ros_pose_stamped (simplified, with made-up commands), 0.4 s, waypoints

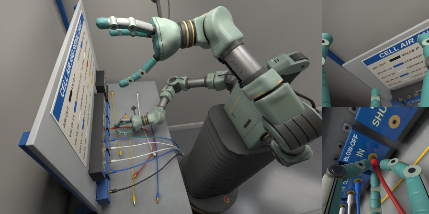R 711 -181 923, 98 -1 -21, -21 1 -98, 18, tips 0 -17 147, 15 9 147, -15 9 146. L 655 40 1536, 98 0 -17, 0 -100 0, 142, tips 0 82 147, 71 -41 147, -71 -41 147. Base. Camera 639 403 1732, -19 -65 -74, -98 20 8
right_pose: {position: {x: 0.7108, y: -0.1812, z: 0.9232}, orientation: {x: -0.547, y: 0.553, z: -0.444, w: 0.444}}
right_gripper: {position: 0.0182}
right_thumb: {thumb_x: 0.0000, thumb_y: -0.0172, thumb_z: 0.1468}
right_index: {index_x: 0.0148, index_y: 0.0087, index_z: 0.1465}
right_middle: {middle_x: -0.0146, middle_y: 0.0086, middle_z: 0.1462}
left_pose: {position: {x: 0.6547, y: 0.0403, z: 1.5358}, orientation: {x: -0.766, y: 0.001, z: -0.642, w: 0.002}}
left_gripper: {position: 0.1421}
left_thumb: {thumb_x: 0.0000, thumb_y: 0.0820, thumb_z: 0.1466}
left_index: {index_x: 0.0711, index_y: -0.0410, index_z: 0.1465}
left_middle: {middle_x: -0.0711, middle_y: -0.0410, middle_z: 0.1465}
base: {forward: 0.0000, left: 0.0000, turn_left: 0.000}

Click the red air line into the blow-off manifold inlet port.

right_pose: {position: {x: 0.7102, y: -0.1805, z: 0.9209}, orientation: {x: -0.529, y: 0.529, z: -0.467, w: 0.471}}
right_gripper: {position: 0.0191}
right_thumb: {thumb_x: 0.0000, thumb_y: -0.0175, thumb_z: 0.1469}
right_index: {index_x: 0.0152, index_y: 0.0085, index_z: 0.1471}
right_middle: {middle_x: -0.0149, middle_y: 0.0086, middle_z: 0.1466}
left_pose: {position: {x: 0.6552, y: 0.0396, z: 1.5357}, orientation: {x: -0.768, y: 0.001, z: -0.640, w: 0.001}}
base: {forward: 0.0001, left: 0.0004, turn_left: 0.000}
